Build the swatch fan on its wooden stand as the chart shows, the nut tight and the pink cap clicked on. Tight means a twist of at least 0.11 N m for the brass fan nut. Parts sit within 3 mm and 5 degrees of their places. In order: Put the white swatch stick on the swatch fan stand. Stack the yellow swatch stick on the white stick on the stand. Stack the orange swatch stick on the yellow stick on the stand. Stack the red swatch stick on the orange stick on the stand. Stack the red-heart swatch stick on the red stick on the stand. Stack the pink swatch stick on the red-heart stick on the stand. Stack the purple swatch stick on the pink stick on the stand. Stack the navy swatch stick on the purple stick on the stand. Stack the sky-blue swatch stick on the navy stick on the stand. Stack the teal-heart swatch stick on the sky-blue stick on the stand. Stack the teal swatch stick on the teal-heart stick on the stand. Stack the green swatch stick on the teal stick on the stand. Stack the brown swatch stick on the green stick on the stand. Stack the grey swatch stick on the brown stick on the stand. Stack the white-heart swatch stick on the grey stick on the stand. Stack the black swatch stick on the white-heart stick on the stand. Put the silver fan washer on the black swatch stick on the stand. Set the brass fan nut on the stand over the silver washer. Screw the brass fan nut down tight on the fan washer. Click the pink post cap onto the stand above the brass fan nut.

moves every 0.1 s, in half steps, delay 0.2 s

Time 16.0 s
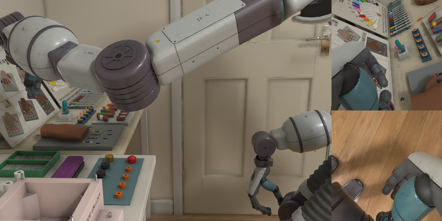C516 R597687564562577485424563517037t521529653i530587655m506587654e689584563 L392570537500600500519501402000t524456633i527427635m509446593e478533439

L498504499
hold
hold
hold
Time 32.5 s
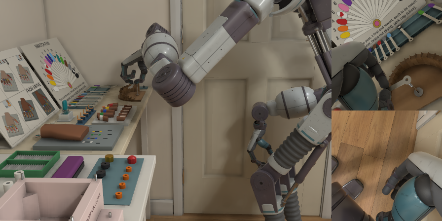C516 R619687668558577475428563529037t521529653i530587655m506587654e709584652 L460587662498600495600501491000t524454634i528431636m509446586e504563552

hold
hold
L500496500491500503500
L501490503481502504500
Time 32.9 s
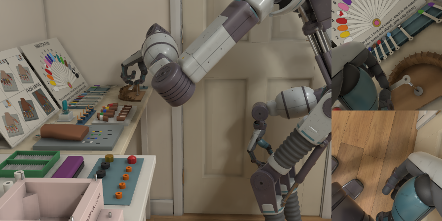C516 R619687667558577475428563529037t521529653i530587655m506587654e709584652 L460587662498600495600501491000t524454634i528431636m509446586e503563551

L502488504476502504500
L501490503477500502500
L502496501486500500500
hold
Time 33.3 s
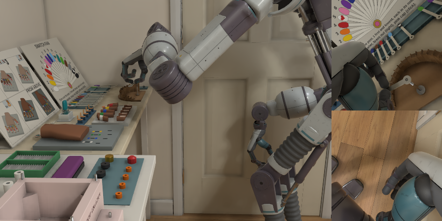C516 R619687667558577475428563529037t521529653i530587655m506587654e709584652 L460586662496599484600502490000t524454634i528431636m509446586e500561556

L500504500497500501500
hold
L500504500500500500500
L503504499
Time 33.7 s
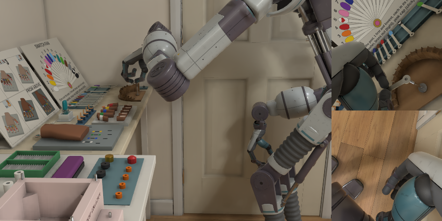C516 R619687667558577475428563529037t521529653i530587655m506587654e709584652 L460585662496597477600502490000t524454634i528431636m509446586e499560559

L501504498
L500504500
L497504501
L499504502
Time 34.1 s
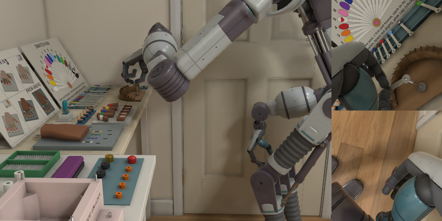C516 R619687668558577475428563529037t521529653i530587655m506587654e709584652 L460586662496597477600502490000t524454634i528430636m509446586e499561559

L500502500
hold
hold
hold
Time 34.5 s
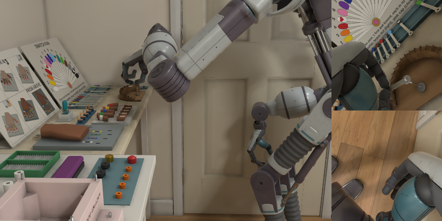C516 R619687668558577475428563529037t521529653i530587655m506587654e709584652 L460587662496597477600502490000t524454634i528430636m509446586e500561559

L502504501502500504500
L502512501506500506500
L502530501504500505500
L500544500
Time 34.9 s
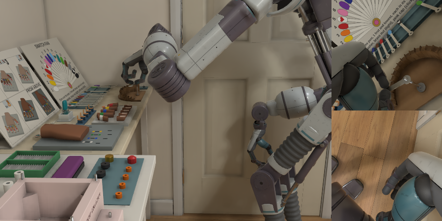C516 R619687668558577475428563529037t521529653i530587655m506587654e709584652 L460587662495597477599503490000t524454634i528430636m509446586e500561559

L500534500
hold
hold
hold
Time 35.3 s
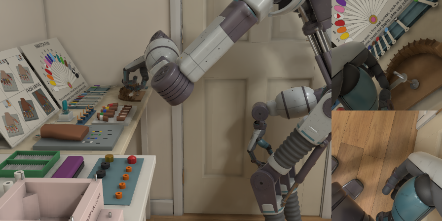C516 R619687668558577475428563529037t521529653i530587655m506587654e709584652 L460594662493597479599506490000t524454634i528430636m509446586e503564557

L501502503489498502500e489494517
L502504504481498504500
L501504506476500504500
L502504504476500504500
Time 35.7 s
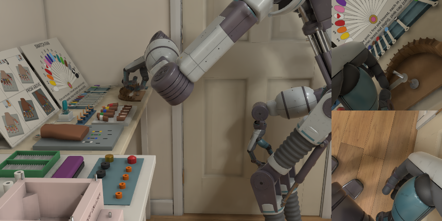C516 R619687667558577475428563529037t521529653i530587655m506587654e709584652 L460594662492597476599506491000t524454634i528430636m509446586e502563558

L501510503
L499518502494500501500
L500522500
L500522500
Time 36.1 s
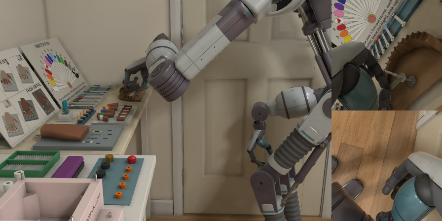C516 R619687668558577475428563529037t521529653i530587655m506587654e709584652 L460595662490592463599507490000t524454634i528430636m509446586e500562565

L500516500
L500508500
L500504500
hold
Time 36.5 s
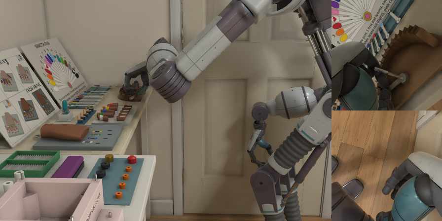C516 R619687668558577475428563529037t521529653i530587655m506587654e709584652 L460600662489592462599507490000t524454634i528431636m509446586e501564565

hold
hold
Lt501498499i500501499
Lt500501500i500501500
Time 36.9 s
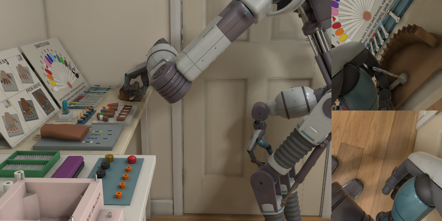C516 R619687668558577475428563529037t521529653i530587655m506587654e709584652 L460600662489592462599507490000t524454634i528431636m509446586e501564565

Li500499500
hold
Lt500502500i500498500
Lt500502500i499497500m500500503
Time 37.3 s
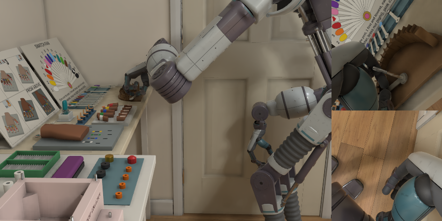C516 R619687668558577475428563529037t521529653i530587655m506587654e709584652 L460600662489592462599507490000t524455634i528430636m509446586e501564565

Lm500500505
Lm500500505
L500490500
L500474500m500500502
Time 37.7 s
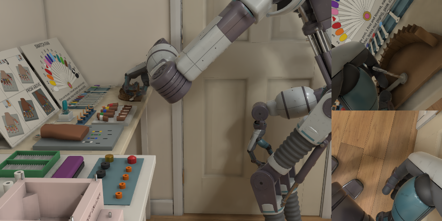C516 R619687668558577475428563529037t521529653i530587655m506587654e709584652 L460600662489592462599507490000t524457634i527427636m509446591e501564565

L500466500e487486501
L500466500
L498468499
L501470503500500500500e478476500
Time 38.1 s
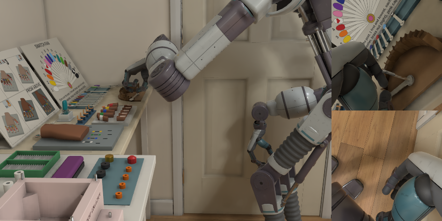C516 R619687668558577475428563529037t521529653i530587655m506587654e709584652 L460595662489592462599508490000t524457634i527427636m509446593e500562565

L501470503500502500500e441428495
L492456497503508499500e432406480
L480438487504516498500e454424461
L470444483508526495500e478450443
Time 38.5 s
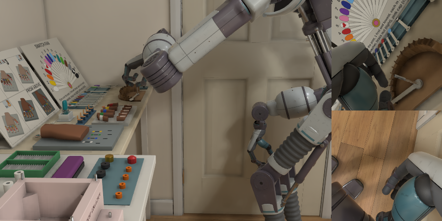C516 R619687668558577475428563529037t521529653i530587655m506587654e709584652 L460588662488592462599508488000t524457634i527427636m509446593e493554565

L464470482509534494500e490462427
L462490482510538495500e499464418
L459496483510538495500
L459498483510538495500
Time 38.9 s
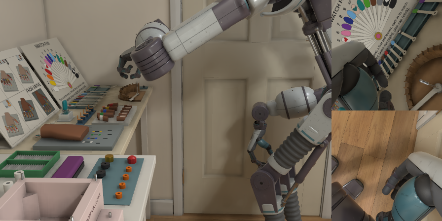C516 R619687667558577475428563529037t521529653i530587655m506587654e709584652 L453579659483594469595507469000t524457634i527427636m509446593e486542554

L458500480512538493500
L458500480510538492500
L457500482510538492500
L456500483510540492500
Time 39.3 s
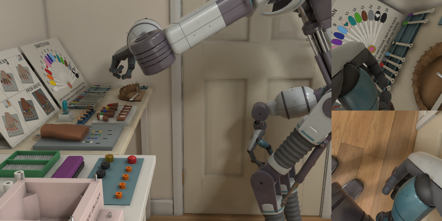C516 R619687668558577475428563529037t521529653i530587655m506587654e709584652 L444579655480596480583505444000t524457634i527427636m509446593e487534537

L457502482508540491500
L457500482508538491500
L454500482508538491500e500460467
L454500482507538490500
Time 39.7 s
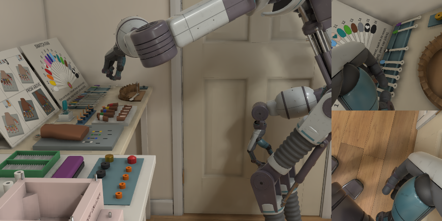C516 R619687668558577475428563529037t521529653i530587655m506587654e709584652 L436579652482598490563504423000t524457634i527427636m509446593e489526525

L454500482505538489500
L456500483506538487500
L454500482505538489500
L453502484505536489500
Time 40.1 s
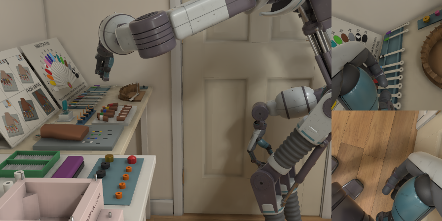C516 R619687668558577475428563529037t521529653i530587655m506587654e709584652 L426579649487599498540503408000t524457634i527427636m509446593e488519521

L455504485502536489500
L452518486502536489500
L452540486501532491500
L458560487500522493500
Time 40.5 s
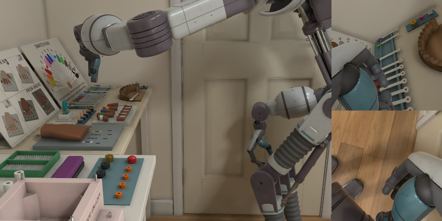C516 R619687667558577475428563529037t521529653i530587655m506587654e709584652 L417579645495600503513503401000t524457634i527427636m509446593e486519525

L470564490
L481556492
L487542494499500502500
L494524498
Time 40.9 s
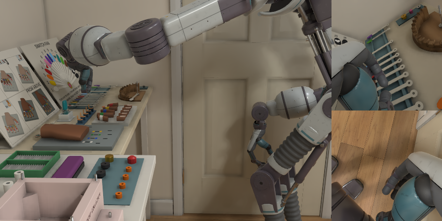C516 R619687668558577475428563529037t521529653i530587655m506587654e709584652 L409592643500600504500504400000t524457634i527427636m509446593e484525535

hold
L498502499
hold
hold
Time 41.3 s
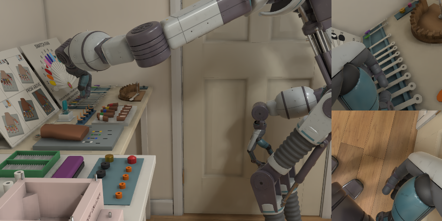C516 R619687668558577475428563529037t521529653i530587655m506587654e709584652 L408596642500600503500503400000t524457634i527427636m509446593e484528537

L500506500
L499514497498496499500
L498518496e502498497
L498516496
L498514496
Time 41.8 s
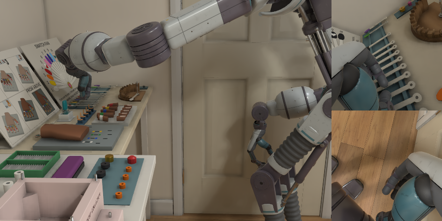C516 R619687668558577475428563529037t521529653i530587655m506587654e709584652 L408598642500600503501503400000t524457634i527427636m509446593e485528537

L500512500
hold
L500504500
hold
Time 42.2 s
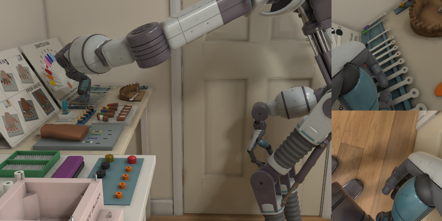C516 R619687667558577475428563529037t521529653i530587655m506587654e709584652 L408601641500600503502503400000t524457634i527427636m509446593e485528537

L500502500
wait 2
Lt500498500i500503500
Lt500495500i501506500
hold
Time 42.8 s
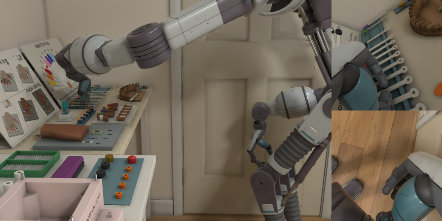C516 R619687668558577475428563529037t521529653i530587655m506587654e709584652 L408602641500600502502502400000t524457633i527427636m509446593e485529538

Lt500496500i501505500
Lt500499499i500503498m500500499
Lt501499498m500500497
Lt501498498m500501496
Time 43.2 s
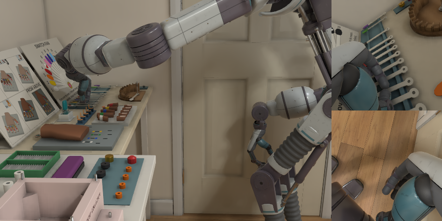C516 R619687668558577475428563529037t521529653i530587655m506587654e709584652 L408602641500600503502503400000t524454634i527431637m509446593e485529538

Lm500500496
Lm500500497
L500498500
L500488500m500500498
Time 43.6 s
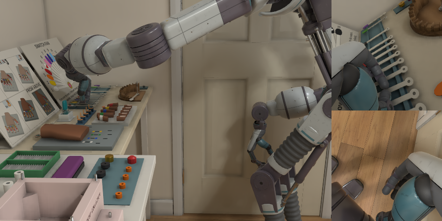C516 R619687668558577475428563529037t521529653i530587655m506587654e709584652 L408602641500600502502502400000t524455634i527431636m509446588e485529538

L502474501
L508458503499496502500
L516446505499492502500
L528434511500484500500
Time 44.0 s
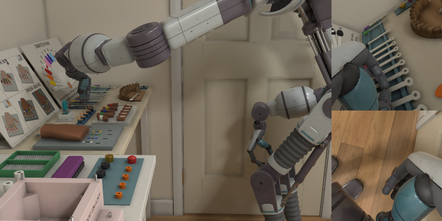C516 R619687668558577475428563529037t521529653i530587655m506587654e709584652 L408599641500600503502503400000t524455634i527431636m509446586e484528537

L540428516500478500500
L549434520502472501500e506462454
L552450522502466501500
L549472520499464502500
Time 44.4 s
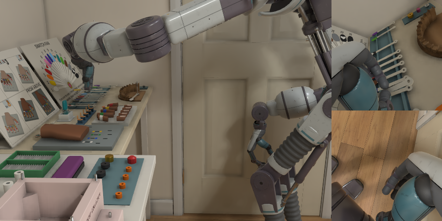C516 R619687668558577475428563529037t521529653i530587655m506587654e709584652 L413586644499600502513502401000t524455634i527431636m509446586e485522529

L546486518500464500500
L543494518500464500500
L541498517499464502500
L541498517499464502500
